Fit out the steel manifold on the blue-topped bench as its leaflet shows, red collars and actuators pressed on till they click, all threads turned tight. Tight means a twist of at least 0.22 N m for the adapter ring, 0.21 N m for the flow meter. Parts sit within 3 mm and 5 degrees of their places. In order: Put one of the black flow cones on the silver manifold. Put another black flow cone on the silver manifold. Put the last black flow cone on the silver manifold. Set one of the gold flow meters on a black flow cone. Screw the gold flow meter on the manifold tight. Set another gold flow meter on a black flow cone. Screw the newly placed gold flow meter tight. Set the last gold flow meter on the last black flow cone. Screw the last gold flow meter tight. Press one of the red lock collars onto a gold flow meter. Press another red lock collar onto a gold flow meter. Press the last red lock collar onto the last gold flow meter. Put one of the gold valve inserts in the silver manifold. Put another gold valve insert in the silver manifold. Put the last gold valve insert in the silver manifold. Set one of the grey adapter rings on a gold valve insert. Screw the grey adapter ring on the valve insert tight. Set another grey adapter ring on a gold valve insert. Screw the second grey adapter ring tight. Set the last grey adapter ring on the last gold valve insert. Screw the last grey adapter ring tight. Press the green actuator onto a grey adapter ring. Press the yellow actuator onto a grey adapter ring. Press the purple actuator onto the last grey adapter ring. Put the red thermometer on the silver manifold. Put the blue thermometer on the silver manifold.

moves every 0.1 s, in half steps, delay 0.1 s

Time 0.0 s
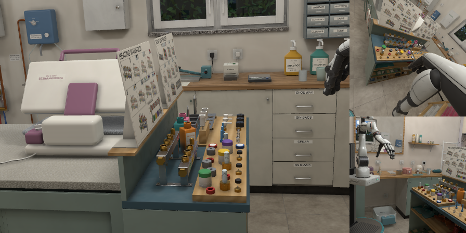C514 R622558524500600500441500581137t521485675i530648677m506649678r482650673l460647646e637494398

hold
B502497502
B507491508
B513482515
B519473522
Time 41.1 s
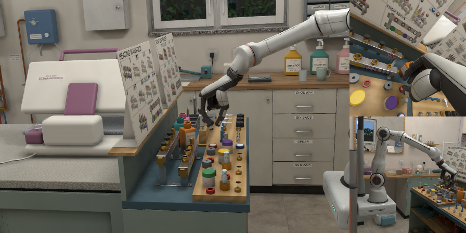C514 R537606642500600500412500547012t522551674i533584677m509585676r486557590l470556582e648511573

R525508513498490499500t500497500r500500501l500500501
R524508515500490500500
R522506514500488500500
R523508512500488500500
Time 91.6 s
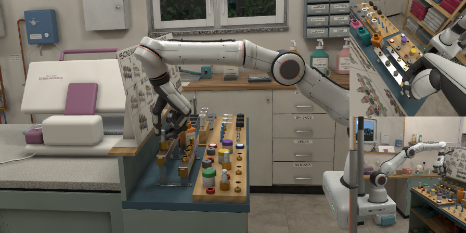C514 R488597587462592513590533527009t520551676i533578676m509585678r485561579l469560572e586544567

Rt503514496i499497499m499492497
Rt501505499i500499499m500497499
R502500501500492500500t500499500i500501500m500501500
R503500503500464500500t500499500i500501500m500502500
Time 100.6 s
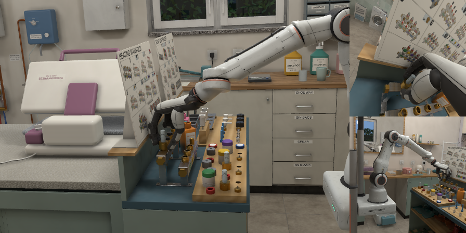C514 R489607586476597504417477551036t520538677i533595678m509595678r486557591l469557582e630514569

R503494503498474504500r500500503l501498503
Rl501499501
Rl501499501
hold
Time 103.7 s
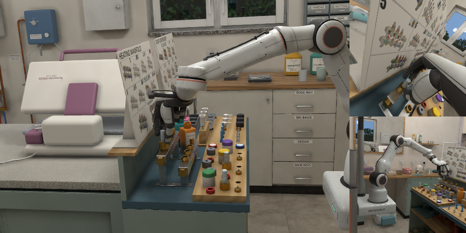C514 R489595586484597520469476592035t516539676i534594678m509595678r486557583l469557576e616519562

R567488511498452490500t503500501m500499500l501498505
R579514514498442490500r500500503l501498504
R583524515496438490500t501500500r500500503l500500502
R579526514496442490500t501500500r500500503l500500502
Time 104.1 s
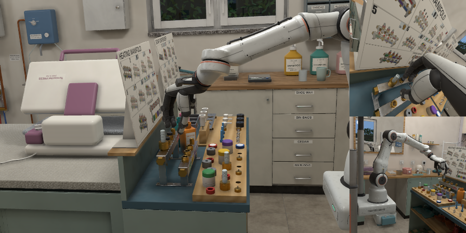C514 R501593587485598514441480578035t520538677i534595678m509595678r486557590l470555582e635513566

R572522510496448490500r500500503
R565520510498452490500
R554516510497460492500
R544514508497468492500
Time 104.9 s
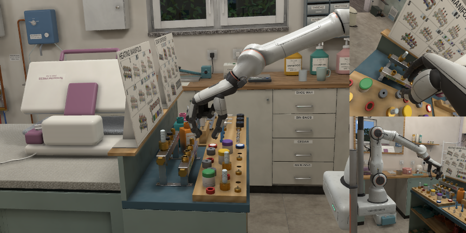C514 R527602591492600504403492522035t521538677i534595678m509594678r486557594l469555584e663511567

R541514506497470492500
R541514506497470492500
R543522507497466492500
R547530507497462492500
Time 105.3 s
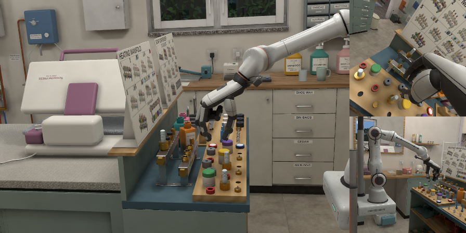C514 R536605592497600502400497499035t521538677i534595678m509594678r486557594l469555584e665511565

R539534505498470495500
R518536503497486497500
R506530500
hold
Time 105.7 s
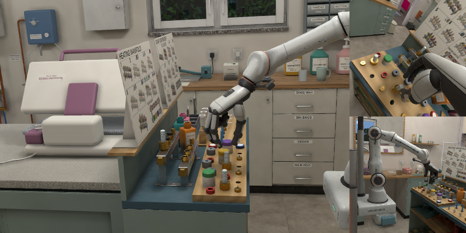C514 R543611593499600500402499481035t521538677i534595678m509594678r486557594l469555584e663511565

R502502501
hold
hold
hold
R500512500t500503500i500497500m500497500
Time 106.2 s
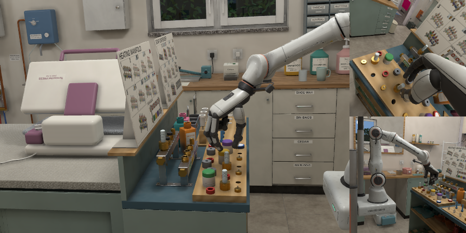C514 R543613593500600500402500481035t521538677i534595678m509594678r486557594l469555584e662510565

R500524500t500504499i500498499m500499499
R500530500501500498500t501514497i499493498m500494498r500501497l501500498
R502526501t500503500i500496500m500497500r499500500l501500500
R502524501t501507498i500496499m500496499r500500499l501500499
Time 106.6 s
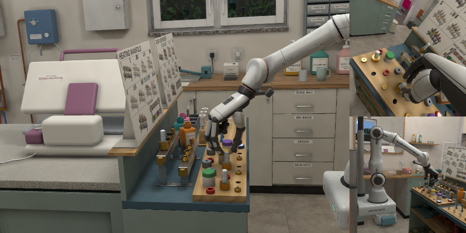C514 R543618593501600500402501481022t522547675i533590677m509590677r486557592l470556583e659510567

R502522501t499495501i501502501m500501501r500500502l500500501
Rt500501500i500500501m500499500r500500501
R500504500t501508498i499496499m500496499r500501497l500501498
Rt500499500i499500500m500500501r500500501l500500501
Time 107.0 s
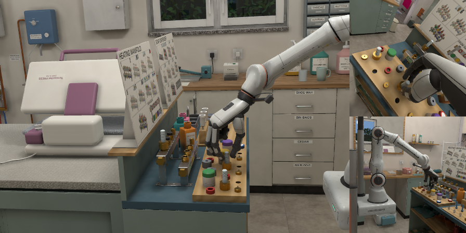C514 R543622593501600500402501481022t521546676i534589678m509589677r486557593l470556584e658510567

Rt499495501i500501500r500500501
R503498499
hold
Rt500503501i501496501m500495500
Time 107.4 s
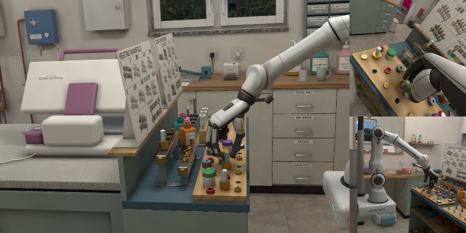C514 R543622593501600500402501481024t521544676i533589678m509589678r486557594l469555585e658510567

R500498500500502500500t500510501i500490501
Ri500495500m500494500
Rt500506500i500494499m500494500
R499500502499502502500t501503499i500496499m500497499l501500499
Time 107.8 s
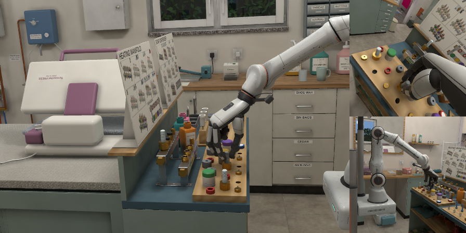C514 R543622593501600500402501482010t521552677i533582678m509584678r486557594l469555585e658510567

Rt501506497i499494499m500497498r500500497l501500497
R502500501500502500500t501509497i499495499m500497498r500500496l501501496
Rt500506498i499497499m500498499r500500496
R502498501502502501500t500507498i499496499m500497499r500500496l501501496
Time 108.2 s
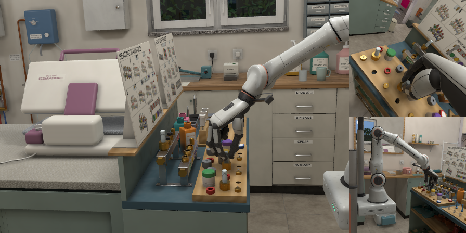C514 R543622593501600500401501484006t522553676i534579678m509582678r486557591l470556582e658510567

R500498500502504501500r500500496
Rr500500496l501501497
R502500501500502500500i500497499r500501496l500501497
R502498501
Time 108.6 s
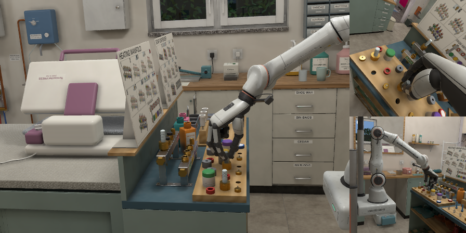C514 R543622593500600501401500485006t521553676i533578678m509582678r486557587l470557578e659510567

Rt501505499r499501496l500501497
R500484500r499501497l500501497
R502464501i499498499r499502498
R490446502500508500500r500502499
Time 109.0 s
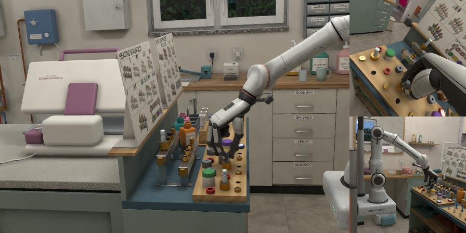C514 R543620593500600500401500486006t521553677i534578678m509582678r486558582l469559574e661510566

R467436506500520500500t500504498m500498499l500500501
R451442508499530497500t500505498r500501501
R442458508501536498500m500497499
R438468509502538501500t501508498i499496499m500496498r500501500l501500500
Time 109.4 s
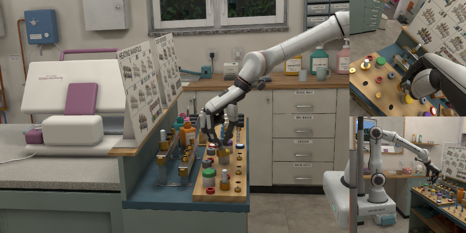C514 R535608594501600500400501503007t521553676i534578678m509582678r486560582l469559574e659510567

R437470510501538503500t501511497i499495498m499494498r500501498l501500499
R434470512501540503500l501500498
R433470509502542501500t501510497r499501498
R431468510502544501500m500495498
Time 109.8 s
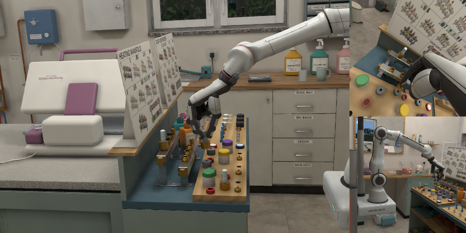C514 R521601596501600499406501533005t521554676i534578678m508582678r486561581l469559573e649510570

R417460513502552501500t501509498i499496499l500501499
R404456516502558501500t501508498r500500499
R402458515504558502500
R417466513504552502500t501507498m500496498
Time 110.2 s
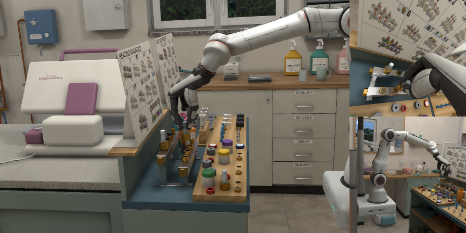C514 R502593599501600499427501568005t521553676i534578678m509582678r486561580l469560572e628515571

R445484507502536501500t500506498i499497499
R470498505502520501500t500505498m500497498
R488504502502508501500t500504499i500498499m500497499l501499501
Rr500500501
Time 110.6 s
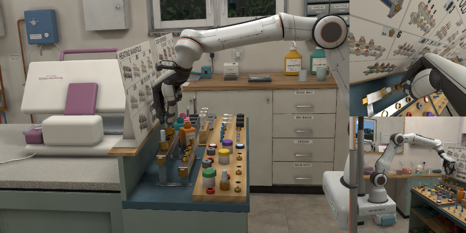C514 R490590601501600500445500583006t521553676i533578678m509582678r486561579l469560572e616519570

R502498501t501507498i499497499m500496499
Rm500496498
R502500501i499497499r500500499
R502508501502500501500
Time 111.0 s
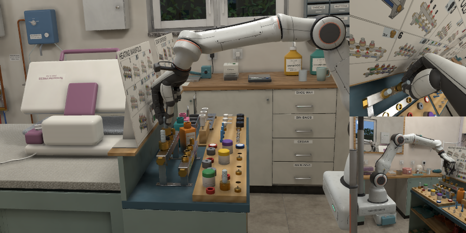C514 R490590601500600500445500583006t521553676i533578678m509582678r486561580l469559573e616519570

R502516501504500502500
R504518502
R504518502
R502518501t500506498
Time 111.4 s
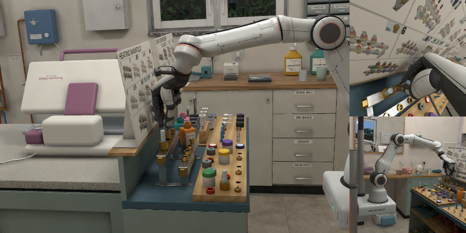C514 R490594601500600502445498583006t521553676i534577678m509582678r486561580l469559573e616519570

R502522501t500504499i500498499m500497499r499500500
R502512501r500500501l501500501
Rt500505499
Rt501508498i499498500m500497499
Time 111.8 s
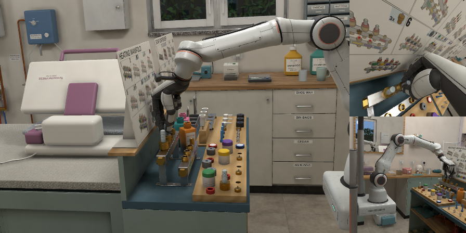C514 R490597601500600502445498583006t521552676i534577677m509582678r486561580l469559573e616519570

Rt501507498
R503500503497510503500t501508498r499500499
R502500505481548503500t501507498l500500499
R504502510467584506500
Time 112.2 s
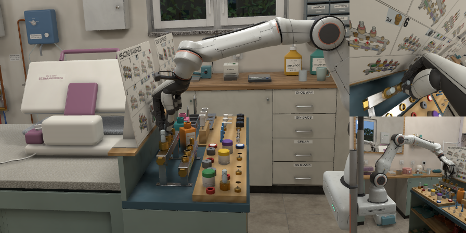C514 R490597601498600499451500587006t521552677i534577678m509582678r486561581l469559573e615520570

R506504511462598512500t501505499
R510502508462602519500i500499499l501500501
R512504503469596522500r500500501
R512504498478592521500t503506498i500501500r500500502l501499502
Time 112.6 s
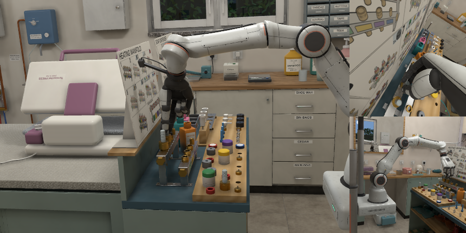C514 R490597602474594480528527592009t519550677i534576677m509583678r485560581l469559573e606525573

R508502492488600512500m499496499r500499502l501499502
R503502488495606502500t503508498i500499500r500499502
R501504487496602498500t502509498m499494498
R499504487498588499500t502511497i499497499m500493497r500501498l500501499
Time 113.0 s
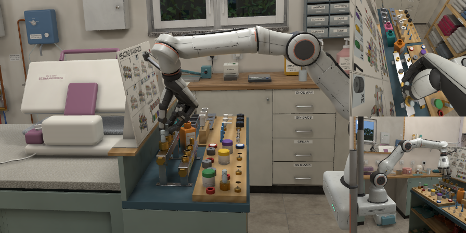C514 R490597602460592500577533554010t520550677i534577678m509585679r486559583l469558575e599531572

R499504491498550499500i499497499l500501498
Rr500501497l500501498
R501504498r500501498
R501504498497500501500
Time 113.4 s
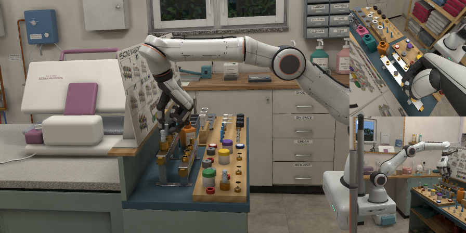C514 R491597602463592513590533528009t520551677i534576677m510585679r486561580l469559573e588541573

hold
R500504496497500501500
Rt502508498i499498499m499495498l500500499
Rt500502500i500499500m500498500l500501500
R499504497497498501500t500499500i500501500m500501500l500500501
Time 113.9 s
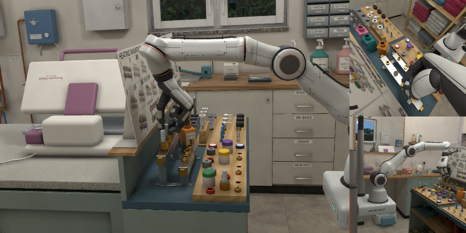C514 R490597602462592513590533528009t520551677i533576677m509585679r486561580l468559573e588541573

Rt500499500i500501500m500502500l500500501
R501502498500488500500t500498500i500502500m500502500
R504498502500456500500t500497500i500503500m500503500
R505494504497424501500t500494500i500509500m500506500r500499502l501499502
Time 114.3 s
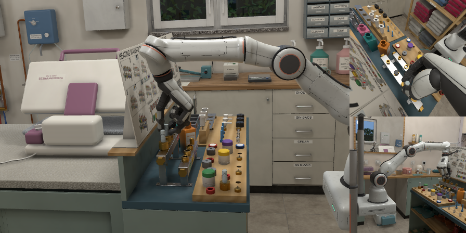C514 R490598601462592509588533535013t520549677i534579678m509587678r486561580l468559573e592537572

R503492508497406501500t501496500i500510500r500497505l502498504
R503492508499400502500i500509500r500495506l502496505
R501492507501400503500i500503500m500499499r500498508l501498506
R501492509501406503500i500499500m500496499l500500505
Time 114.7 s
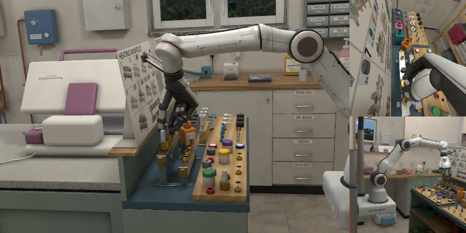C514 R490597601464592484552534579025t521544677i534589678m509593678r486558585l469557577e603527573

R499494508500414500500r500501505l501500505
R498494506499422502500r500500503
R498496506501428503500r500500503l501500502
R498496504501434503500l500500501
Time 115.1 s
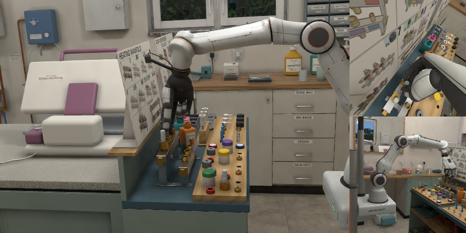C514 R490597601485592463486535593023t521544677i534588678m509589677r486557592l470555584e612522576

R497496503499438502500
R497496503498446504500
R500496504500468504500
hold
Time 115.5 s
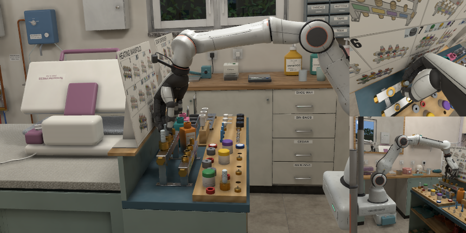C514 R490597602501592460448535578023t521544677i534588678m509589677r486557593l469555584e612522579

R503496499499500502500
hold
hold
Rt501505499i500498500m500497500
R502498501500502500500t501507499i500496500m500496500
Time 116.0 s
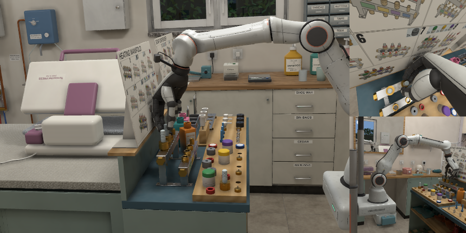C514 R490596602501592460447535577022t521545677i534587678m509588677r486557593l469555584e612522579

Ri500496500m500496500
R503498499500506500500t500504500i500496500m500496500
R504498500500528500500t500499500i500501500m499500500
R507500499500550500500t501511497i499496499m499495498r500500498l501500499
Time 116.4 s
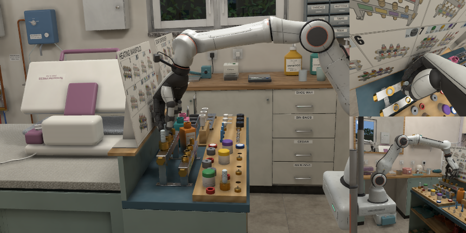C514 R490596602497592460455535582014t521549677i534583678m509585678r486557593l469555584e613522578

R508500497500560500500t502522492i498491497m499490495r500500496l501501496
R507498494500566500500t503528489i498488495m499487494r500500496
R507500494501572498500t504525491i498492497r500500496l501501496
R507500494501576498500i498492497m499485493r500500496l501501497
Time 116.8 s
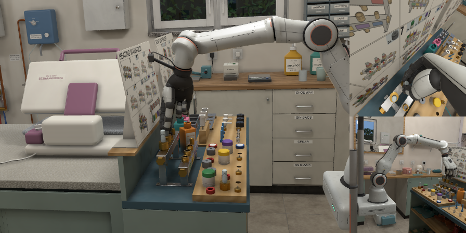C514 R491596602477592467500534594009t520552676i533579676m508586678r486557589l470556580e613521575

R508500492499584497500r500501496l501501497
R506500492497594497500m500485494r500501496l500501497
R504500491496598498500t505523492i499493498r500501496l500501497
R502500490496598498500t505522492r500501496l500501497
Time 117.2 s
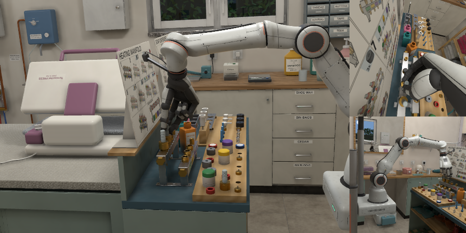C514 R491596601462592490560533573009t520553676i533579677m509586678r486558584l470558576e602528572

R500500489496592498500i499494498m499485494r499501496l500501497
R499500491497582501500t505520493m499486494r499501497l500501497
R499502493497550501500t504519493i499495498m499487494r499502498
Rt504518494
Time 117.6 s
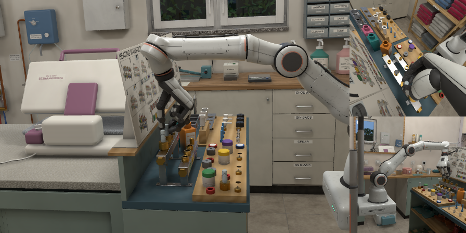C514 R490596601463592513590532528009t521552676i533579677m509586678r486560580l469559573e588541572

Rt504517494i499496498r500502499
R501500498m499488495
Rt503513496i499497499m499491496
Rt500505499i500499500m500497499r500499500
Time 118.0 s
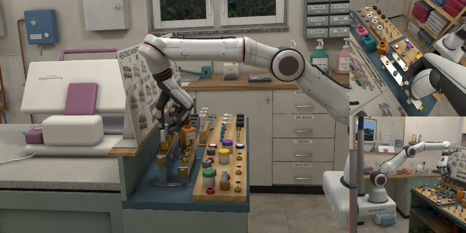C514 R490596601463592513591532528009t521552676i533580676m509585678r486561579l469559572e587542572

R501500498497498501500t499500500i500500501m500501500
Rt499499500i500501500m500502500
R502500501499490502500t500498500i500502500m500503500
R503500503499460502500t500497499i500502499m500503500
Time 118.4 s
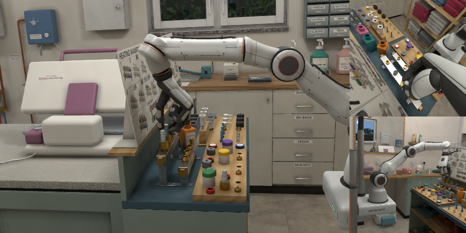C514 R490596601463592511590533529012t521551676i534581677m509587678r486560580l469559572e587542573

R504496506499428502500t500497500i500502500
R505494509499410502500t500498500i500502500m501500500
R502494510500400500500m500499500
R501496509500400500500t500499500r500500501l500499501
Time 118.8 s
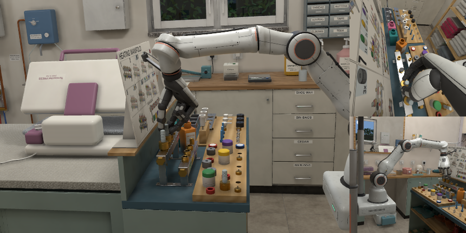C514 R490597601464592485554534577018t521548676i534585677m509589678r486560580l469559572e603527573

R501496509499404502500t500498500i500502500r500498506l500498505
R499494508499412502500r500499505
R499494508501420503500r500500505l500500504
R497496507501426503500i500501501r500501505l500500504
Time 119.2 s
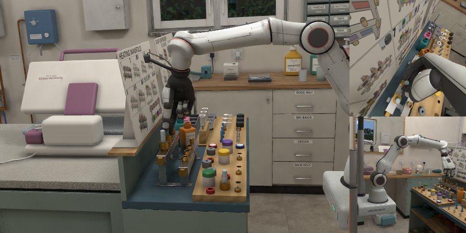C514 R491597601479592466501535594020t521546676i534586677m509588678r486559585l469557577e610523575

R498496506501432503500r500500503l501500502
R496496505501436503500i500501501r500500503l501500502
R497496503498442504500t501499501r499500503l501500502
R498496504498466504500
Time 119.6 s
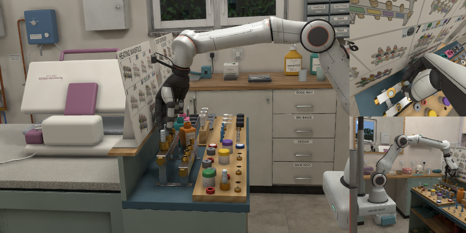C514 R490597602500592460451535580021t521545676i534588678m509588678r486559589l469557580e612522579

R501496503501488503500r500500503l500500502
Rr500499502l500499502
hold
Rt500504500i500496500m500497500r500498502l501498502
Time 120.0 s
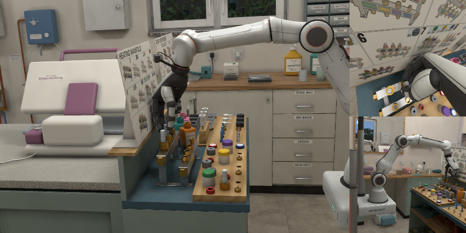C514 R490596602501592460446534577022t521545677i534588678m509588678r486558593l469556583e612522579

R502498501500502500500t500506500i500494500m500495500l501499502
Rt500506500i500494500m500495500
R503498499500502500500t500502500i500499500m500499500
R503500499500506500500t501508497i499497498m500496498r500500498l501500499
R505500498500528500500t501516494i498494497m500493496r500500496l501500496
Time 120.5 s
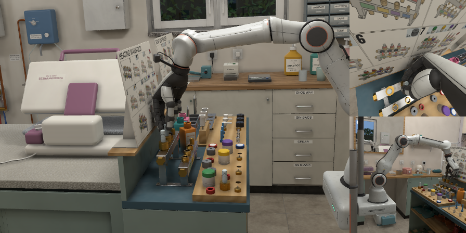C514 R490596602501592460447534578013t521549677i534582678m509585679r486557594l470555585e612522579

R507500499500550500500t501517494i498493497m500492496r500500496
R508498497500562500500t502518494i499494498m499490496r500500496l501501496
R508498497498566499500t503521493i499493498m499488495r500500496l501501496
R509500495498570499500i499493498m499487495r500500496
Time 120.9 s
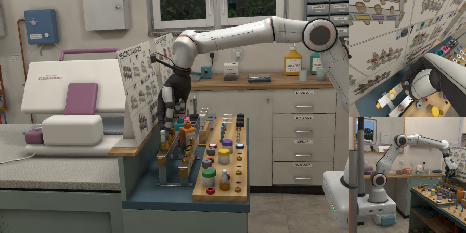C514 R490596602485592463481534592010t520552676i533579677m509586678r486557589l470556580e613521576

R509500495499576497500t505521493r500501496l500501497
R508500492499584497500t505520493r500501496l500501497
R506500492497590497500t505519494i499495498r500501496l500501497
R505500489497598497500t504518494m499488495r500501496l500501497
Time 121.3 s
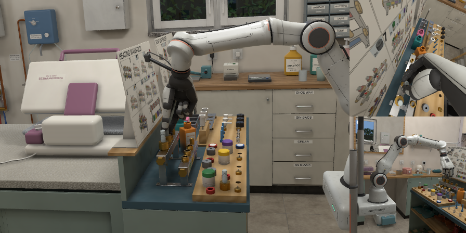C514 R491596602466592479537533587009t520552676i533578677m510586678r486557584l470557576e606525573

R503500488496600498500t504517494i499496498
R500500489496594498500t504516495m499489495r499502498l500501498
R498500490496580500500i499496499l500501499
R499500493496548500500t504515495r499502499
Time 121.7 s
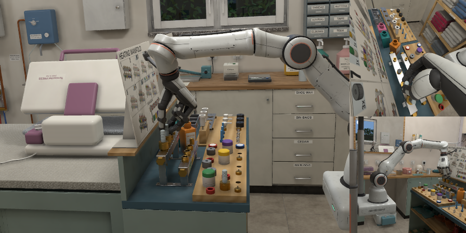C514 R490596601461592508586532540010t521552676i533579677m510586678r486559581l469559573e590539572

Rt504515495r500502499
hold
R501500498497498501500
hold
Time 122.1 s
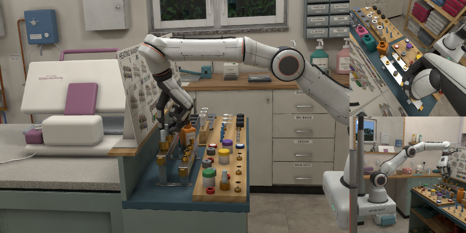C514 R490596601463592513591533527010t521552676i533579677m509586678r486561580l469559573e587542573

Rt503511497i499497499m499492497
Rt501504499i500499500m500497499
Rt500499500i500501500m500501500
R501500498497496501500t500499500i500501500m500502500
